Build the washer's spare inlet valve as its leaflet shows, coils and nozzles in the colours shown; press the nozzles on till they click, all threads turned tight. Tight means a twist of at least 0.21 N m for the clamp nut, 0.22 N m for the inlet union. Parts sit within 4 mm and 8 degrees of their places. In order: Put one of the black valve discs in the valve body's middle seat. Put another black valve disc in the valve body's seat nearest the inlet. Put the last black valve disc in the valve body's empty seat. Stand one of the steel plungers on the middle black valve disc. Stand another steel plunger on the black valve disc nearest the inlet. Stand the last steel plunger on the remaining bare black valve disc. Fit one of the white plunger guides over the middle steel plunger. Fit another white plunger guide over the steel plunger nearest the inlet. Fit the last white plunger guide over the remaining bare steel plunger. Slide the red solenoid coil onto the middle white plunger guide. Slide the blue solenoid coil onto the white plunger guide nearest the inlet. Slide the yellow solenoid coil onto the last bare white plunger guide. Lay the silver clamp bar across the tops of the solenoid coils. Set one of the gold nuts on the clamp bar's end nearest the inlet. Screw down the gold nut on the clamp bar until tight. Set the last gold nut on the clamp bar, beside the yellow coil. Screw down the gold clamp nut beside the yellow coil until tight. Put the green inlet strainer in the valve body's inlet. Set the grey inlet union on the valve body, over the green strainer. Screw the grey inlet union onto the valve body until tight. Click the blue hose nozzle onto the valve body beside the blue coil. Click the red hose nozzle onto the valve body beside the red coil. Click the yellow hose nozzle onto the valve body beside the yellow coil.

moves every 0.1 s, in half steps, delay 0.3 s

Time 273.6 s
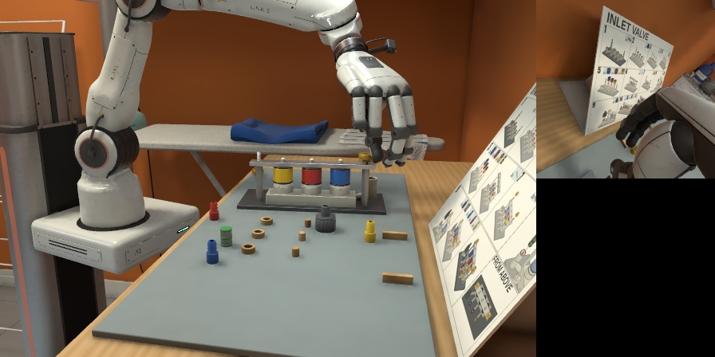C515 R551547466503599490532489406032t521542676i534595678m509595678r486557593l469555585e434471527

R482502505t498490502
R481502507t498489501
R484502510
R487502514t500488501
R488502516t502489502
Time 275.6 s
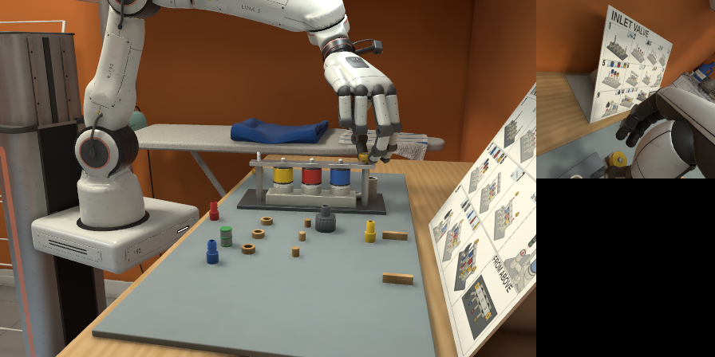C515 R547547475503599490532489406044t526531678i534595678m509595678r486557593l469555585e429470529

R509498489t495510498
R508498488t494507499
R507496485t493504499
R505498485t493501500
R502500486t494497500
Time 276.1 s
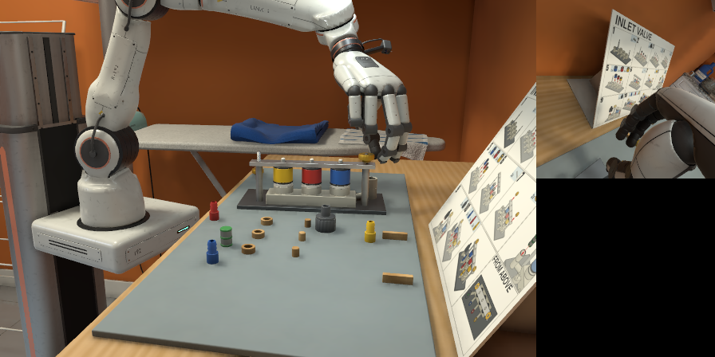C515 R551547474503599490532489406031t528543676i534595678m509595678r486557593l469555585e433471529

R500498487t494495501
R496498485t495494501
R493498486t495494501
R491498485t495494501
R489498486t495493501
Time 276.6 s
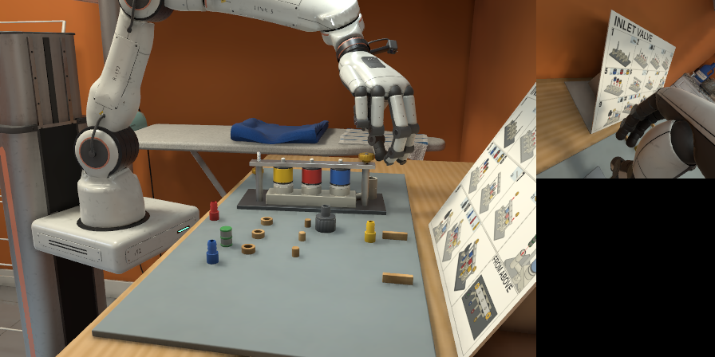C515 R553547471503599490532490406029t522545675i534595678m509595678r486557593l469555585e435472527

R485498489t496493501
R484500491t496493501
R484500492t496492501
R482502496
R480502500t497492501
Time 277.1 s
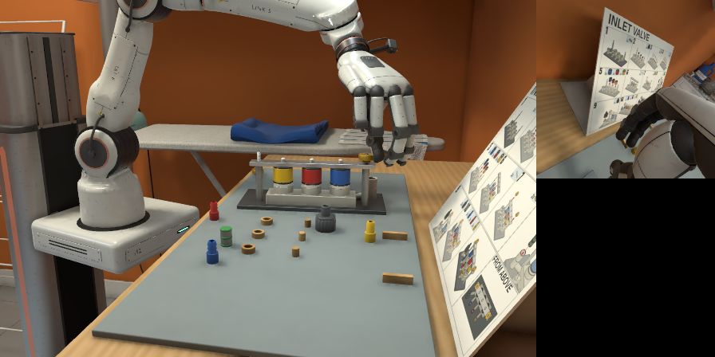C515 R552547467503599490532489406033t521541676i534595678m509595678r486557593l469555585e434471527

R481502502t498491501
R480502504
R483502508t500490501
R484502510
R488500512t502490501
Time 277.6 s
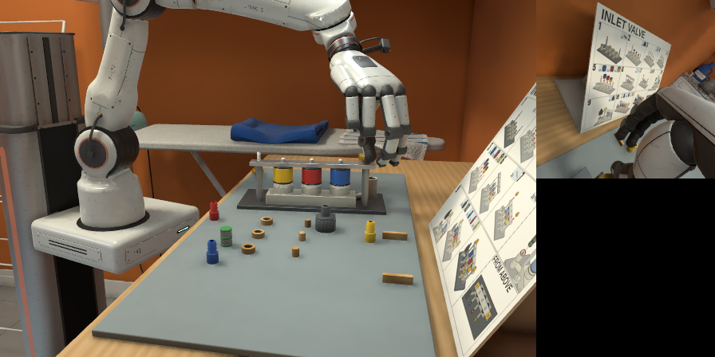C515 R548546466504599490532489406033t519541676i534595678m509595678r486557593l469555585e431470527

R489500515t503490502
R492500516t505491502
R494502517
R498500519t507496501
R501498518t508499500
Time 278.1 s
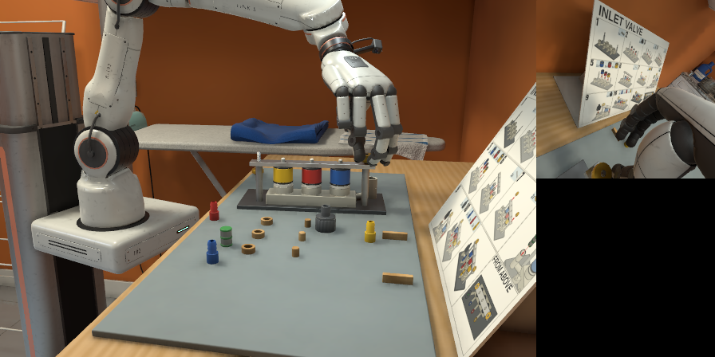C515 R545547467503599490532489406038t517536676i534595678m509595678r486557593l469555585e427469528

R503498517t508501500
R506498516t509504500
R509498515t509506500
R512498512t509507500
R515498511t509509499
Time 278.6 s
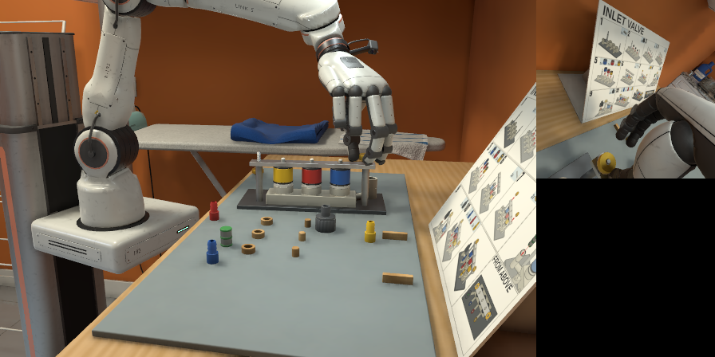C515 R544547471503599490533489406044t518530677i534595678m509595678r486557593l469555585e426469529

R514496509t508511499
R505490513t506513498
R496484518t503514498
R494486513t500512498
Rt498508498
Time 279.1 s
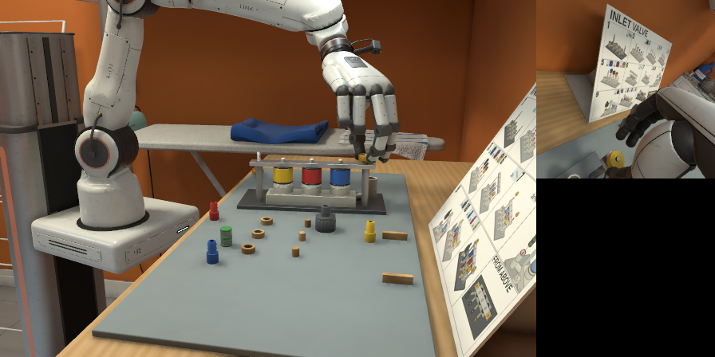C515 R546547475503599490533489406044t525530678i534595678m509595678r486557593l469555585e428469529

Rt495498500
Rt494495501
R498500499t494494501
R501508498t497496501
R502514496
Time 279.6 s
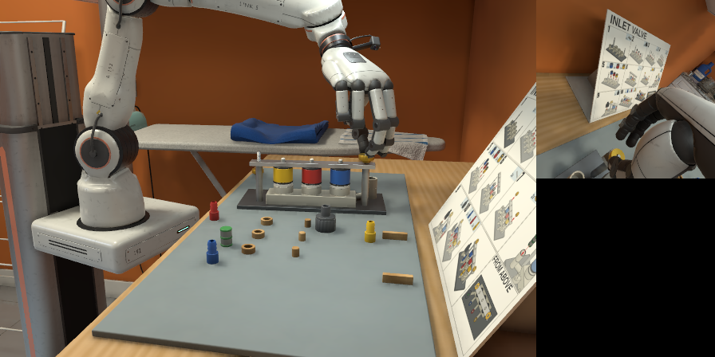C515 R546545477503599490532489406030t526544675i534595678m509595678r486557593l469555585e427469530

R509510491t501499500
R516502485
R517498486t501503499
R516498490t502507499
R513498491t501510499
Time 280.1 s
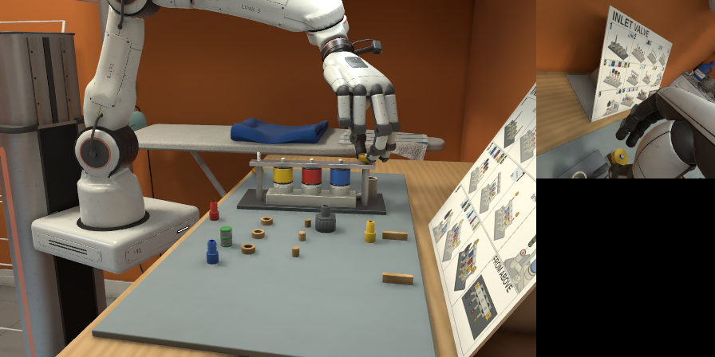C515 R548547476503599490532489406041t520533677i534595678m509595678r486557593l469555585e430470529

R511498490t501511498
R508498488t499511498
R507498485t498510498
R503498484t497508499
R501498483
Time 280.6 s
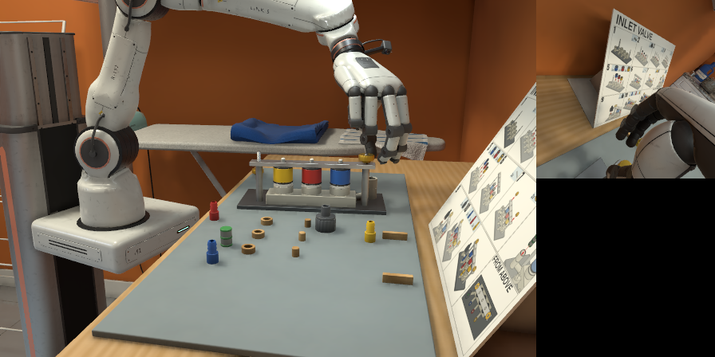C515 R552547474503599490532490406039t524535677i534595678m509595678r486557593l469555585e434471528

R499496484t496501500
R496496485t496499500
R493498486t497497500
R492498488t498496500
R490498489t498495501
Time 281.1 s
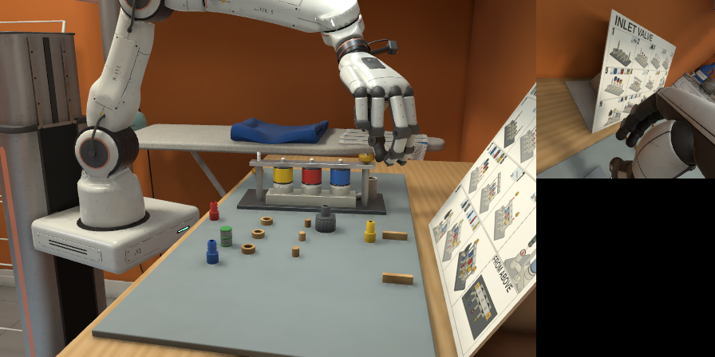C515 R553547471503599490532490406030t523544676i534595678m509595678r486557593l469555585e435472527

R488498488t498494501
R485498489t498494501
R484500492t498493501
R482500496
R482502501t498493501
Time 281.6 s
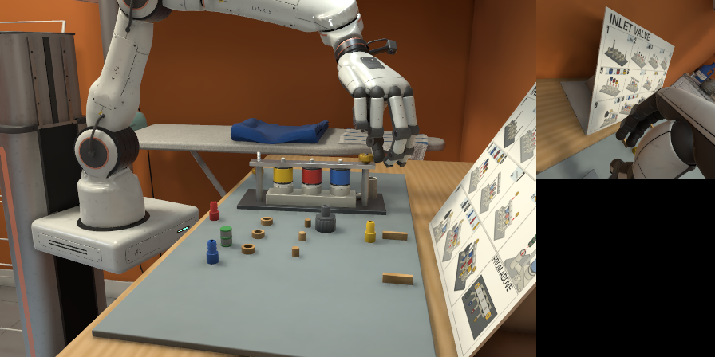C515 R552547467503599490532489406032t521542676i534595678m509595678r486557593l469555585e434471527

R481502502t497492501
R482502505t497491502
R481502507t498490502
R484502510t499489502
R485502513t500488502
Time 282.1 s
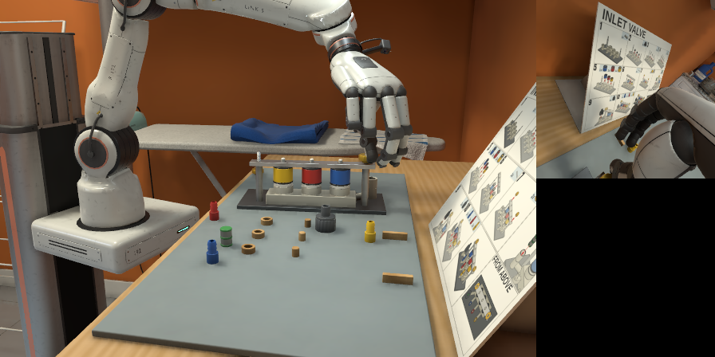C515 R548547466504599490532489406032t521542676i534595678m509595678r486557593l469555585e431470527

R489502515t501488502
R492502518t503488502
R493502519t505490501
R498500519t507493501
R501498518t508497500
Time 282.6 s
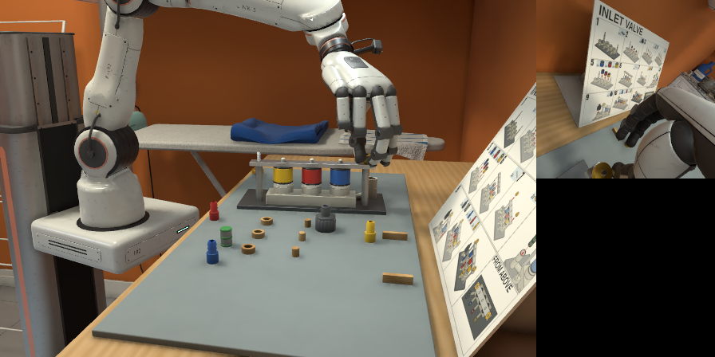C515 R545547467504599490532489406036t517538677i534595678m509595678r486557593l469555585e427469528

R503498517t508501500
R506498516t508504500
R509498513t507507500
R512498512t507509500
R513498510t507510499
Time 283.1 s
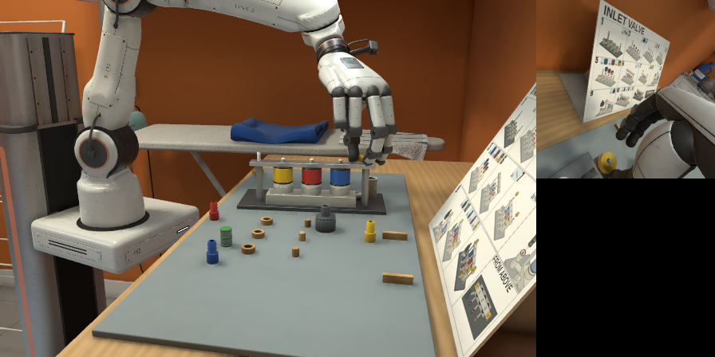C515 R544547472503599490532489406046t519528677i534595678m509595678r486557593l469555585e426469529

R515498507t506512499
R514498502t504513498
R515498500t503514498
R514498498t501514497
R513498495t499514497
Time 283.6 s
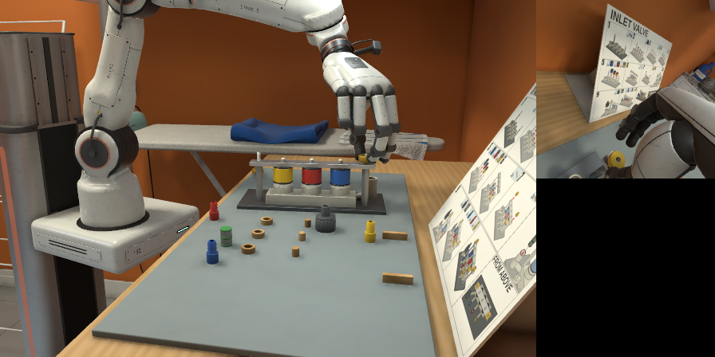C515 R547547475503599490532489406044t524530678i534595678m509595678r486557593l469555585e428469529

R512496492t497512497
R509496489t495510498
R508498488t494507499
R506498487t493503499
R504498486t494498500
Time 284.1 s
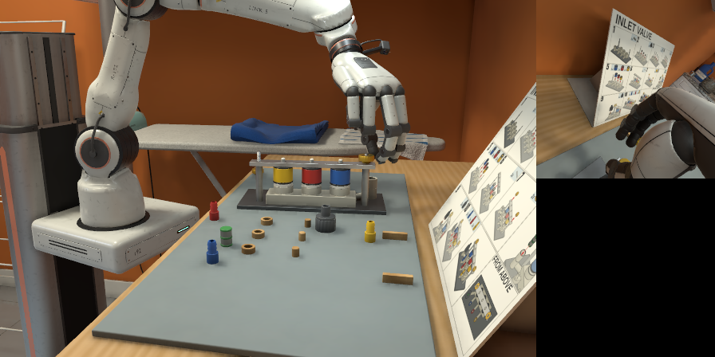C515 R551547475503599490532489406034t527540676i534595678m509595678r486557593l469555585e432471529

R502500486t494496501
R499500484t495494501
R496498485t496494501
R494498484t495495501
R491498485t495495501
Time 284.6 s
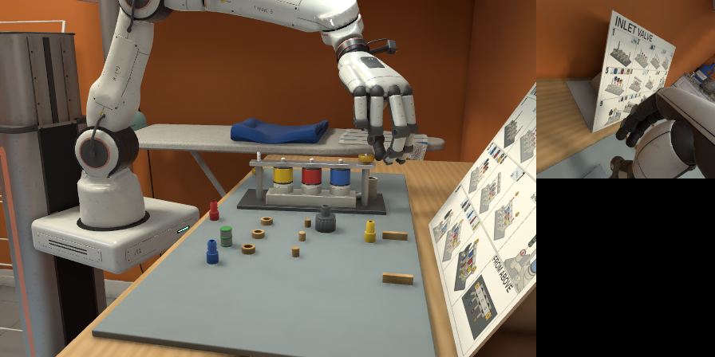C515 R553547472503599490532489406029t522545675i534595678m509595678r486557593l469555585e435472528

R487498485t495495501
R484498488t495495500
R484498491t495494500
R484500492t495494500
R482502496t496493501
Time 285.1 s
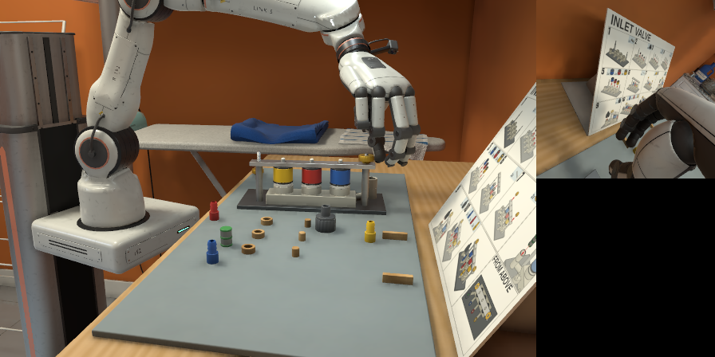C515 R553547468503599490532489406033t522541676i534595678m509595678r486557593l469555585e435472527

R480502500
R481502502t498492501
R482502505t499491501
R483502508t500491502
R485500509t501490502
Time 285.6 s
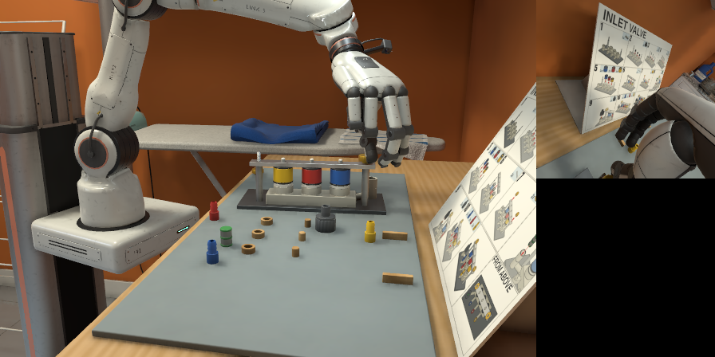C515 R549547466504599490532489406033t519541676i534595678m509595678r486557593l469555585e432471527

R488500512t502490502
R489502515t503491502
R492502518t504491502
R493500519t506492501
R498500519t507493501
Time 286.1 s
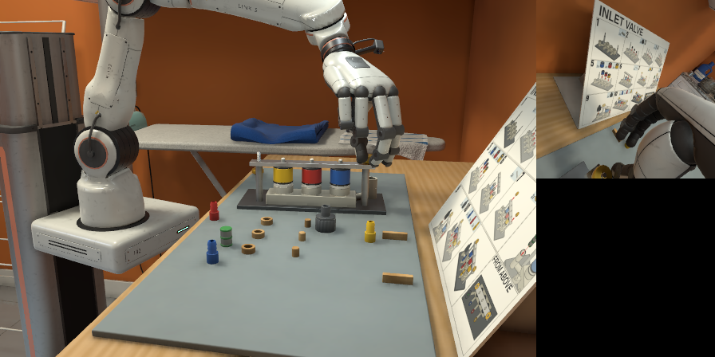C515 R545547467504599490532489406035t517539676i534595678m509595678r486557593l469555585e428469528

R502500519t508496501
R505498518t509499500
R506498516t510502500
R509498515t510505499
R511498514t509508499
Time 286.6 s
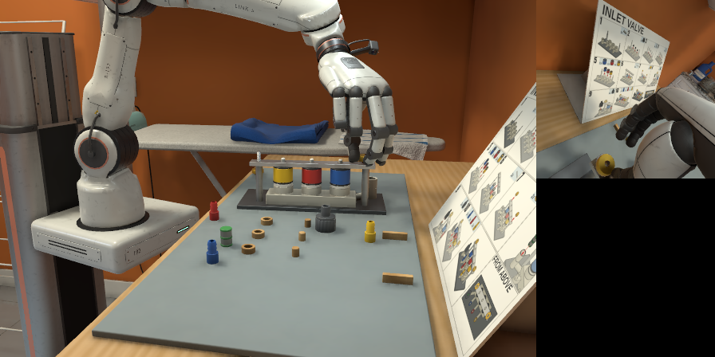C515 R544547471503599490533489406044t516530677i534595678m509595678r486557593l469555585e426469529

R513498510t507510499
R512496508t505511499
R505490513t503513499
R496484518t501513498
R494486513t500511498
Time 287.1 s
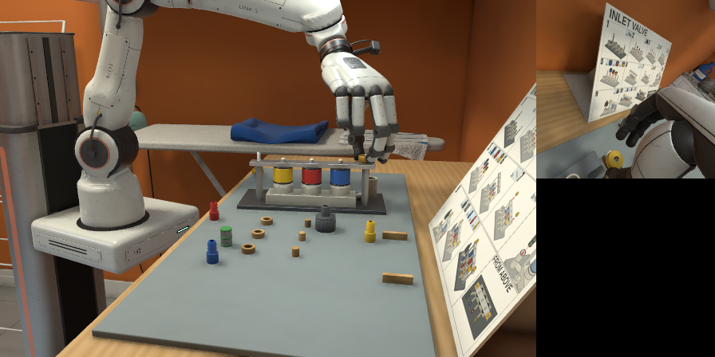C515 R546547475503599490532489406045t524529677i534595678m509595678r486557593l469555585e428469529

Rt498506499
Rt496498500
Rt495495501
hold
R499506497t498497501
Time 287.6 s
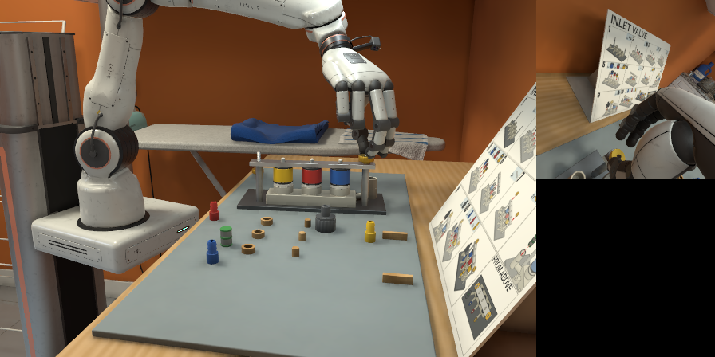C515 R546545478503599490532489406030t526544676i534595678m509595678r486557593l469555585e427469530

R500514496
R508512488t500499500
R515502483
R517498486
R515498491t501507499
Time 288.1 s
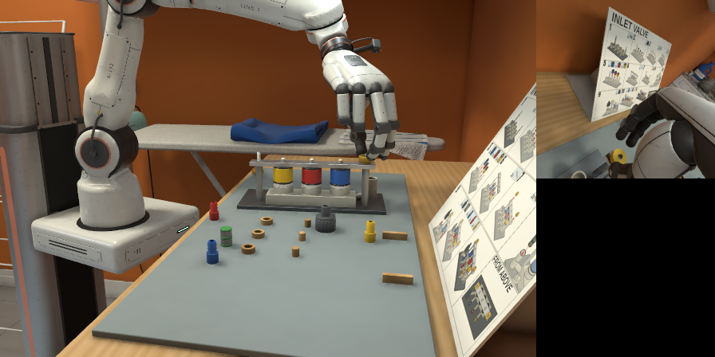C515 R547547477503599490532489406037t521537677i534595678m509595678r486557593l469555585e428469530

R513500491t501510498
R511498490t500511498
R509498486t500512498
R507496485t498511498
R503498484t497510498
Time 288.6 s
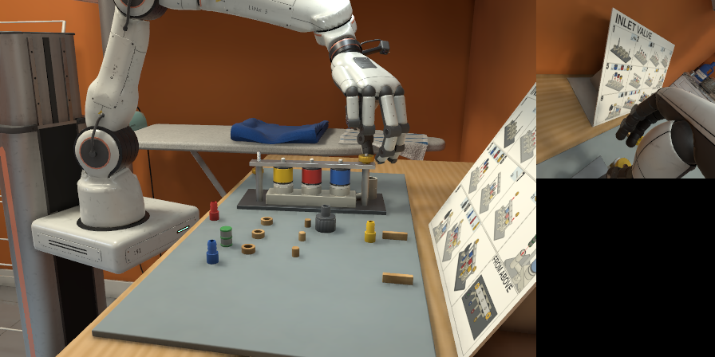C515 R551547475503599490532490406043t522531678i534595678m509595678r486557593l469555585e432471529

R501498483
R499498484t496502500
R496498485t496499500
R493498486t496497501
R492496488t497496501
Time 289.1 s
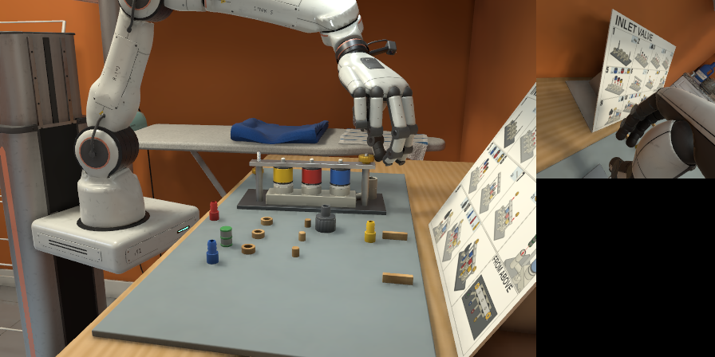C515 R553548471503599490532490406029t523545675i534595678m509595678r486557593l469555585e435472527

R491496487t498495501
R488498488t498494501
R484500491t499494501
R485498493t499494501
R484500497t499493501
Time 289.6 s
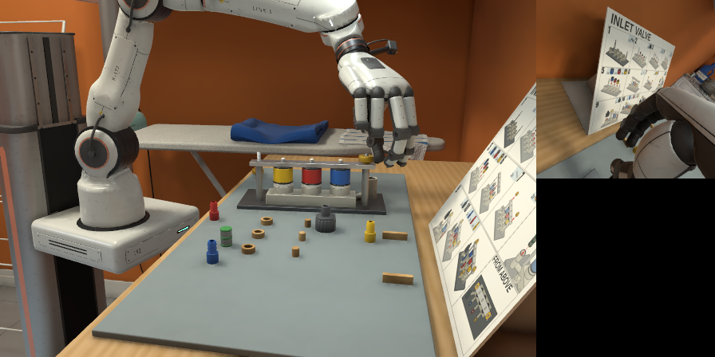C515 R552547468503599490532489406031t520543676i534595678m509595678r486557593l469555585e435472527

R483500499t499493501
R482500501t499492501
R480500504
R481502507t498491501
R484502510t498489501
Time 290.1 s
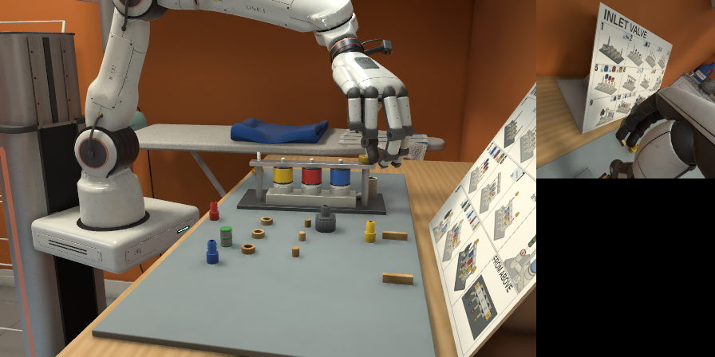C515 R549547466503599490532489406033t521541676i534595678m509595678r486557593l469555585e432471527

R487500514t499488502
R489500515
R492502516t503489502
R493502519t505490502
R498502519t506492501
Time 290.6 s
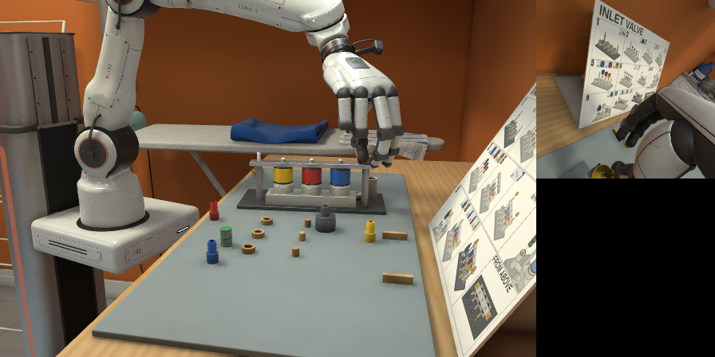C515 R545547467504599490532489406035t517539676i534595678m509595678r486557593l469555585e427469528

R501498518t507496501
R503498517t508499500
R506498516t509502500
R509500515t509505500
R512500512t508507500
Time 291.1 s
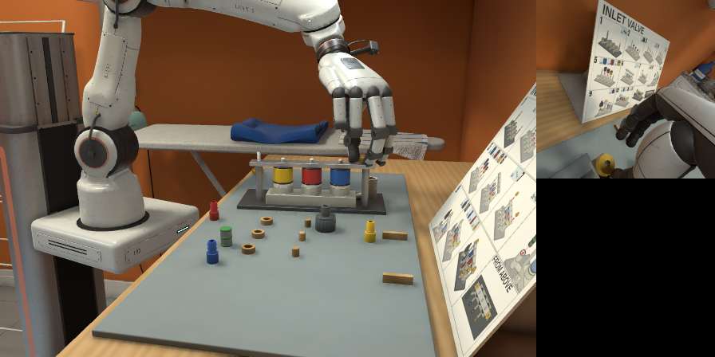C515 R544547471503599490532489406044t517530677i534595678m509595678r486557593l469555585e426469529

R513498510t507509499
R514496509t506511499
R505490513t505513498
R496484518t502513498
R494486513t499511498
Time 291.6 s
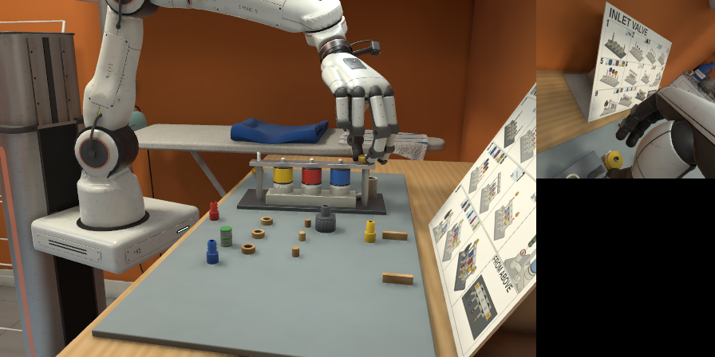C515 R546548474503599490532489406046t522528678i534595678m509595678r486557593l469555585e428469529

Rt497506499
Rt496498500
Rt496495501
R496500500
R493510501t498497501
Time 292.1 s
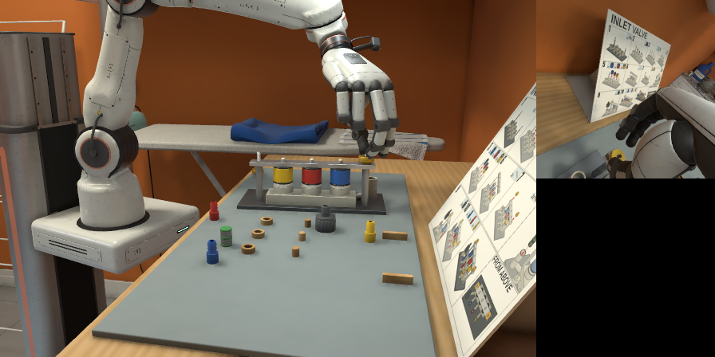C515 R546545477503599490532489406031t526543676i534595678m509595678r486557593l469555585e427469530

R491520500
R493516501
hold
hold
hold
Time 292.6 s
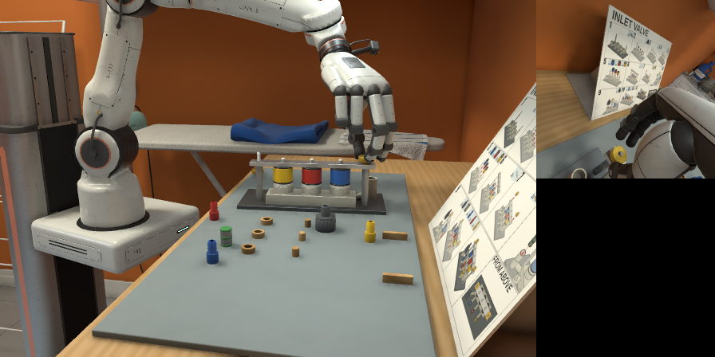C515 R545549478503599490532489406036t521538677i534595678m509595678r486557593l469555585e427469530

Rt500504500i500497500m500498500
Rt500506500i500495500m500495500
Rt500506500i500495500
Rt500501500i500494500m500495500
Ri500494500m500495500
Ri500494500m500495500
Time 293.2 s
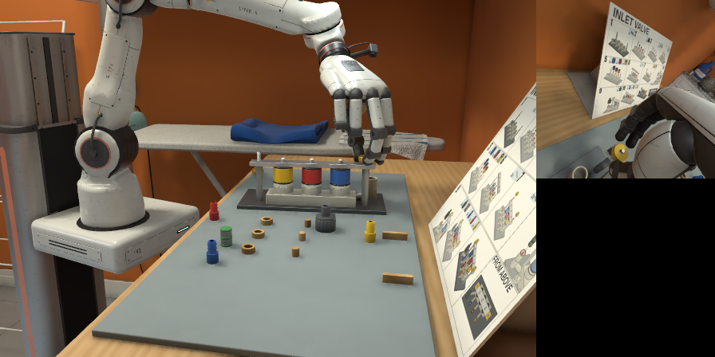C515 R545549478503599490532489406030t521541677i534592678m509592678r486557593l469555585e427469530

Ri500497500m500495500
Ri500500499m500495500
R498500499t500503499i500497499m501500500
Rt501517496i499491498m500495498r500501498l501501498
Rt502527492i498486496m499490495r500500496l501501496
Rt503529491i497486495m499489494r500500496
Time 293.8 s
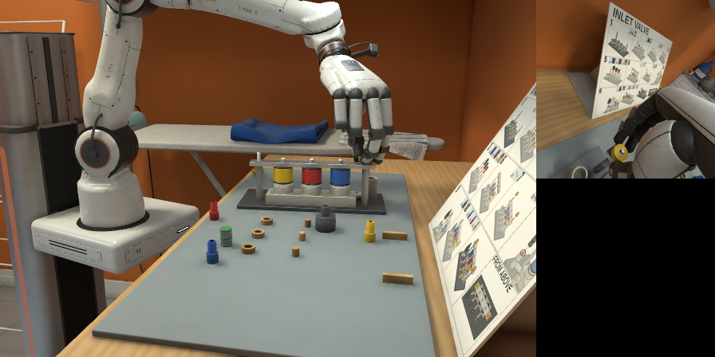C515 R545549478503599490532489406024t521540677i534587678m509584678r486557593l469555585e427469530

R498498499500502500500t503529490i497485494m499489494r500500496l501501496
R498498499500518500500t504530490i497484495m500488495r500500496l501501497
R501498498500536500500r500500496l501501497
R503498499500544500500t505532489i496483494m500488495r499501496l500501497
R503498499500544500500t506536487i496482493m499486493r499501496l500501497
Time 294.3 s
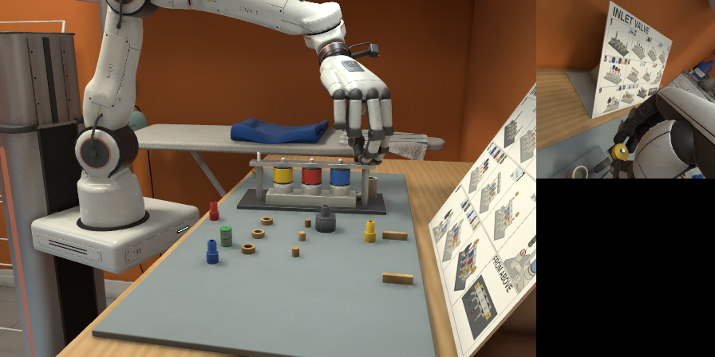C515 R545549478503599490530490405019t520543676i534585678m508583677r486557589l470557580e427469530

R501500498500544500500t508537486m499484492r500501496l500501497
R501500498500544500500t509537486r500501496l500501497
R502498496501544503500t510537486l500501497
R502498496501546503500
R502500496500544500500t511537486r499502499
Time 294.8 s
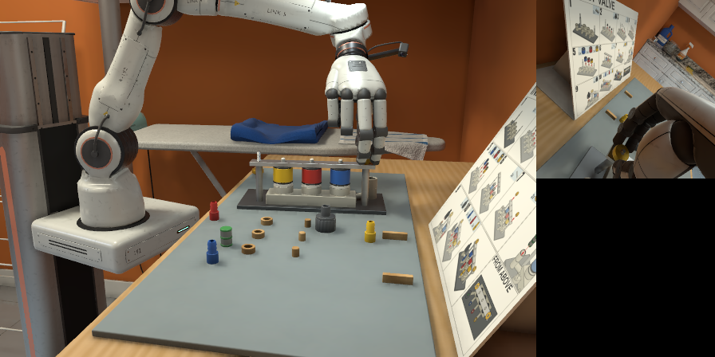C515 R546549478500599489490489401018t517544676i535583678m509584677r486558583l470558575e440474530

R502500496500544500500
R501498494499546502500
R501498494499544502500t513536487m498481491r500502499
R500500496500526500500
hold
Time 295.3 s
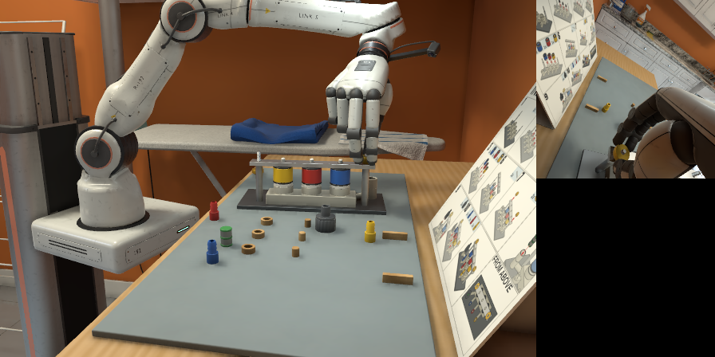C515 R546549478495599491451490414018t517544676i535582678m509585678r486560580l469559573e456483528

hold
R499500497500502500500t514536486
hold
hold
Rt510528491i496488495m500485493
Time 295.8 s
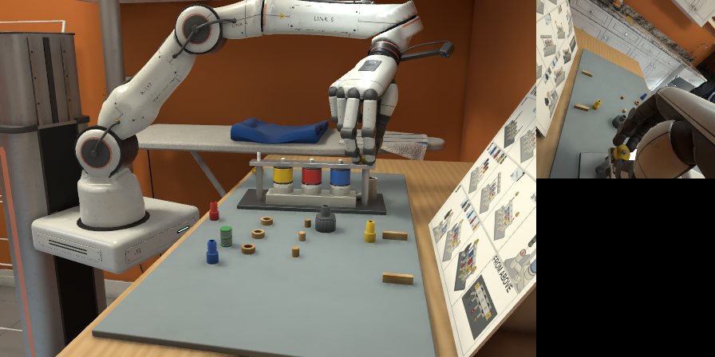C515 R546549478494599492438489422018t517544676i535582678m508586678r486561579l469559572e464489526

Rt503509498i499496499m500495498
Rt499500500i501500500m500501500
Rt499499500i501501500m500501500
Rt500499500i500502500m500501500
Rt501498500i500503500m500502500
R496498498t502496500i500507500m500505500r500499502l500499502
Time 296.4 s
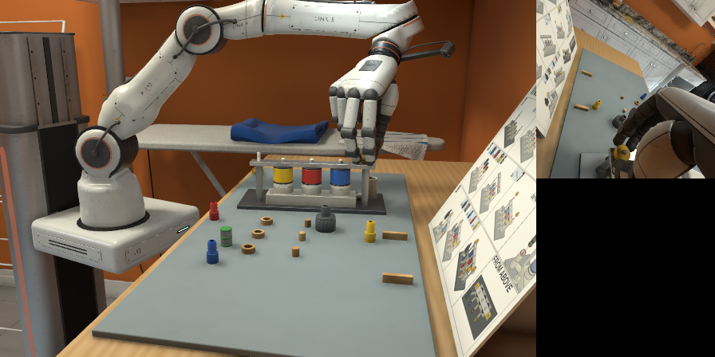C515 R546549477494599492438489422020t518543676i535583678m508587678r486561579l469559572e464490526

Rt503496500i499508500m501506499l500500504
Rt503498500m501504500r500497508l500498504
Rt502501500m501501500r500498505l501497508
Rt501502500r500496506l501498505
Rt501502500r500497505l500500504
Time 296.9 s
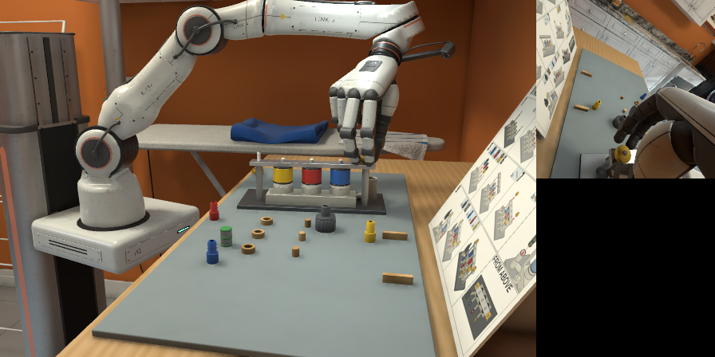C515 R546549477494599491438489423033t519538676i534591678m508593678r486560582l469559575e464490526

Rr500498504l501500502
Rr500500503l501500502
Rr500501502l501500502
R496498500500496500500r500501502l500500502
R494498499500476500500r500501502l500499502
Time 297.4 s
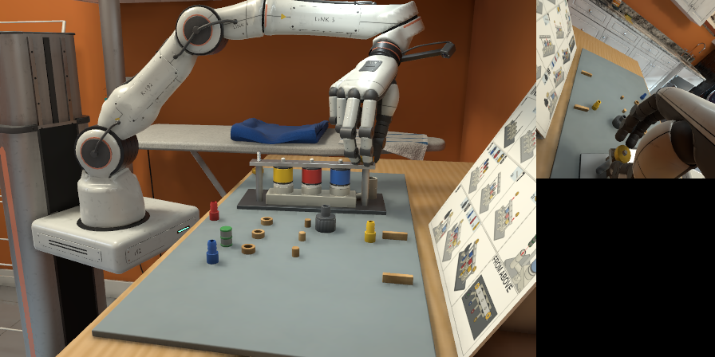C515 R546549477494599491438489423032t521540676i534592678m509593678r486555590l469557582e464490526

R493496501500454500500
R492494503501440498500
R495496502499436497500t500501500
R495496502499434497500
R495496502499434497500
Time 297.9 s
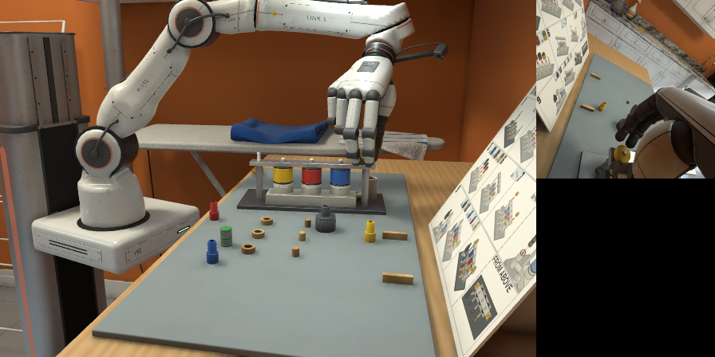C515 R546549477494599491452489413032t521540677i534592678m509593678r486556593l469556585e458484527

R494494499499432497500
R494496499499434497500
R494496499500454496500
R496496500502480496500
R498496499
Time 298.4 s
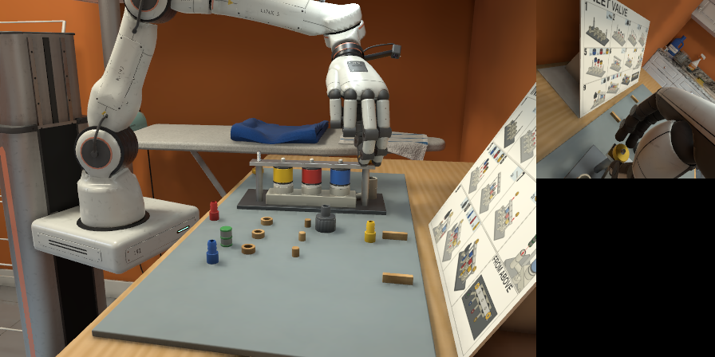C515 R546549478500599489512489401032t522540677i534592678m509593678r486557593l469555585e435471530

hold
hold
hold
Rt500504500i500497500m500496500
Rt500505500i500496500m500495500
Rt499500500i500496500m500495500
